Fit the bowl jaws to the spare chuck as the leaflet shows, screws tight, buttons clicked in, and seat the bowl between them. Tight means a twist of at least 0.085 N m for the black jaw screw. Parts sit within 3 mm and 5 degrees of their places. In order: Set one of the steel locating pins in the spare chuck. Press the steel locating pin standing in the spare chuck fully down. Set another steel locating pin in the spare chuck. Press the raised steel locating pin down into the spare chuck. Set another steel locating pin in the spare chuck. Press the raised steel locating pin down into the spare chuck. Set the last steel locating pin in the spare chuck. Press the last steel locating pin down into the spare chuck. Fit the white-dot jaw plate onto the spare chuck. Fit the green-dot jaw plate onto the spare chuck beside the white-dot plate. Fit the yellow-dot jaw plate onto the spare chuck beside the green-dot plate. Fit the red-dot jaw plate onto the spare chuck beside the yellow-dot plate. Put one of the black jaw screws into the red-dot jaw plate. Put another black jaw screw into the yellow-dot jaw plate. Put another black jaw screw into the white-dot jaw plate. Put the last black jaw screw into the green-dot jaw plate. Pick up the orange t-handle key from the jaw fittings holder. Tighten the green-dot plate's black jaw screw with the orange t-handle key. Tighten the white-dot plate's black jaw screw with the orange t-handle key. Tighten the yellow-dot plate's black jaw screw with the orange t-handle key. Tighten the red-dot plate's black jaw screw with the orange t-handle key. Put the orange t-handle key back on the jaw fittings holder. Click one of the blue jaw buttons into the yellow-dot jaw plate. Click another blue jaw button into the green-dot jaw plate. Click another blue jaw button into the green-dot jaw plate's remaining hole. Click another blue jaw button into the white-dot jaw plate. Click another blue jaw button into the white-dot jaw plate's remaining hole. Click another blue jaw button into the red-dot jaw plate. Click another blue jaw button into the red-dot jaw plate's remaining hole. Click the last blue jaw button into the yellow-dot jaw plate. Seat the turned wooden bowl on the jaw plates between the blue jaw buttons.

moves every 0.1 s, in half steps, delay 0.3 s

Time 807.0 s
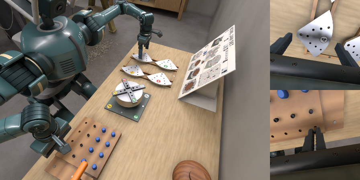C548 R441643302501600500459501409006e369601278 L521644458500600500460500408110e482597522

R570466571
R573472574500500500500
R575474572
R575476574e603434533
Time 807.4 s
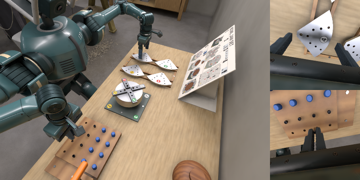C548 R451634313500600500460500409006e383587276 L521644458500600500460500408110e482597522

R575476574
R575476574
R575478574
R575478574e590466557
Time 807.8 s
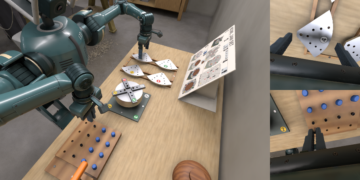C548 R466629329500600500460500409006e405572280 L521644458500600500460500408110e482597522

R575480574e585470564
R577480574e580476567
R575484574
R572488571
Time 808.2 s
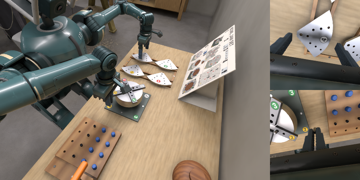C548 R482624344500600500460500409006e425563290 L521644458500600500460500408110e482597522

R557502557
R539514539
R520520518
R507522505
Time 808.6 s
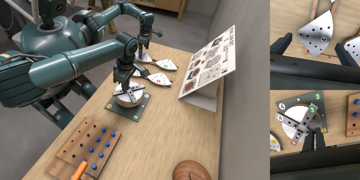C548 R497621360500600500460500408006e442560305 L521644458500600500460500408110e482597522

hold
R500506498
hold
hold
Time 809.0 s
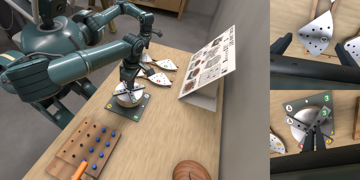C548 R501625364500600501460501408006e448562310 L521644458500600500460500408110e482597522

R500504500
R500510500
R500512502e501498504
R500512500
R498512500
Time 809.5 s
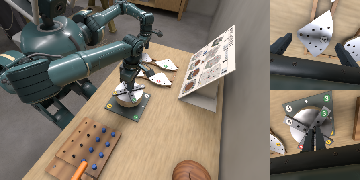C548 R501626363500600501460501408006e448562309 L521644458500600500460500408110e482597522

R500514500
R500514500
hold
hold
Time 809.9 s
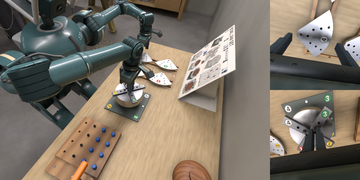C548 R501628364501600501460501408006e448562310 L521644458500600500460500408110e482597522

R502500500500500500500
hold
hold
hold
R502500500500500500510
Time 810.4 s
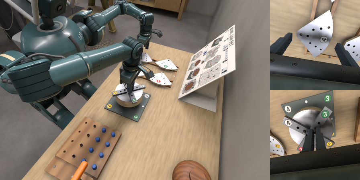C548 R501628364500600500460500408006e448562310 L521644458500600500460500408110e482597522

hold
hold
hold
R498496500
R498484500
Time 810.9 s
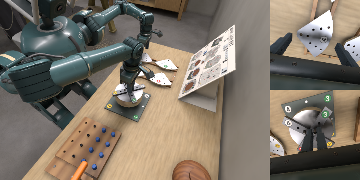C548 R501628364500600500460500408015e448563310 L521644458500600500460500408110e482597522

R497476495
R492482483
R492498479
R495512487498500500500
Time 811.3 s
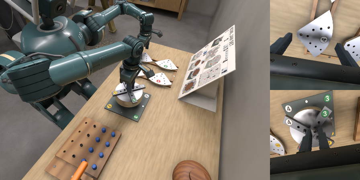C548 R501626364500600500460500408016e448562310 L521644458500600500460500408110e482597522

R499522496
R500526500
R498534498500500502500
R497542497
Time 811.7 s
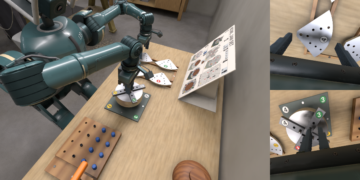C548 R500626360500600500460500408016e446562307 L521644458500600500460500408110e482597522

R495544497
hold
hold
hold
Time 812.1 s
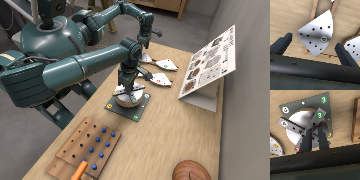C548 R500628361502600501460502409016e446563307 L520644458500600500460500408110e482597522

R497508497497500505503e502494508 L502518502
R495484495 L501534504
R486470484 L499538504
R473470467 L498530502498502500500
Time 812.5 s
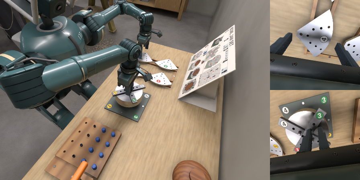C548 R499628360502600501460502409017e446563306 L520644458500600500460500408110e482597522

R455488442 L500518500
R441504423e429506435 L502508500500500500500
R431512415e418512432
R428516413500500502500e414520434
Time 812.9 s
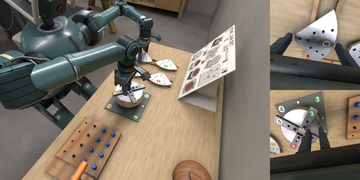C548 R496623355500600500460500409019e442561304 L520652459500600499459499409110e481599522

R431518415e411530437
R432522412e408536444
R433522414e406542451
R431522415e403548457
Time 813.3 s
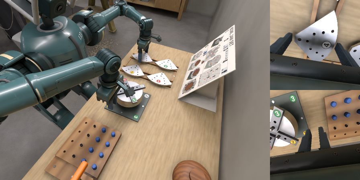C548 R480626335500600500459500409019e421565287 L521652459500600500460500408110e481599522

R431524415e400554464
R433526414500500500500e400560472
R433530416e400566480
R436534420
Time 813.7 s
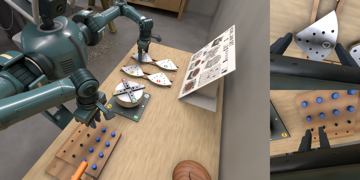C548 R466631317500600500459500409019e401576278 L521652459500600500460499408110e481600522

R449538433
R463542451
R480536474
R492528491
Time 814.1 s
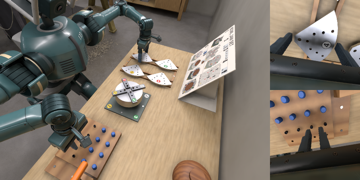C548 R454636302501600500459501409019e385586275 L520652459500600500460500408110e481599522

R500514500
hold
hold
L500500500500500500460
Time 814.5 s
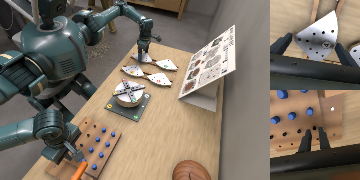C548 R450643297500600500459500409019e378594276 L520652459500600500460500408110e481599522

L500500500500500500460
L500500500500500500460
L500500500500500500460
L500498500500500500490
L500484500500500500490
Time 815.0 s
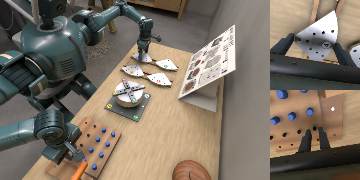C548 R451643297500600500459500409019e378594276 L520652459500600500460500408099e481599522

L500470498500496500490
L499466494500478500500
L497468486500456500500
L497468468500440500500
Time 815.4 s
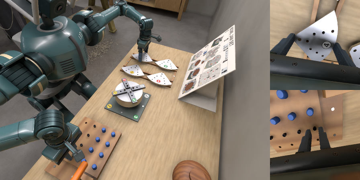C548 R451643297500600500459500409019e378594276 L520651459499600500460500408098e481599522

L495466450500436500500
R500502498 L494466432500436500500
L493466418500436498500
L493466408500436498500
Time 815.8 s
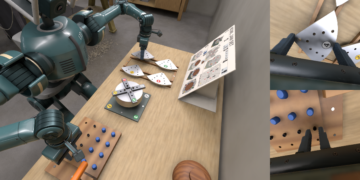C548 R451643297500600499459500409019e378594276 L520644455500600500486500401098e484596521

R500500500 L491466400498438500500
L491466398498442500500
L491468398498444500500
L491468398500446498500e531438407
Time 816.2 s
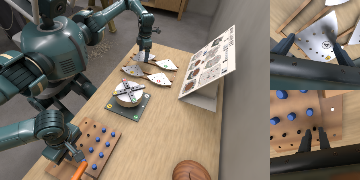C548 R451643297500600499459500409019e378594276 L519637439500600501531501405098e494583510

L490470396500448498500e524440403
L490470396498448500500e518448400
L491472398498446500500e512456401
L491472398498442500500e505460399
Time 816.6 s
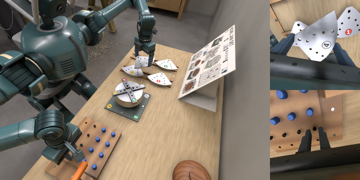C548 R451643297500600499459500409019e378594276 L517631418500600501566501425098e503570491

L489474398500440498500e497464398
L490478404500436498500e492470404
L492482414500434498500e488476413
L495488427498434500500e485480428
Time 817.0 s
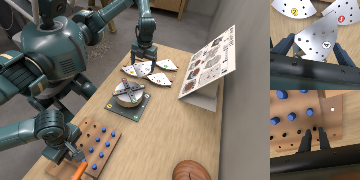C548 R451643297500600499459500409019e378594276 L515625396499600501590501456098e506560470

L496498444498436500500
L496504464498440500500
L498510482500448500500
L500514492500468498500
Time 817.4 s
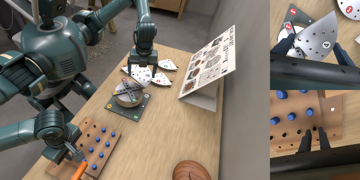C548 R451643297500600499459500409019e378594276 L513621378500600501600500501098e504555451

L500516498
L498512500
hold
hold
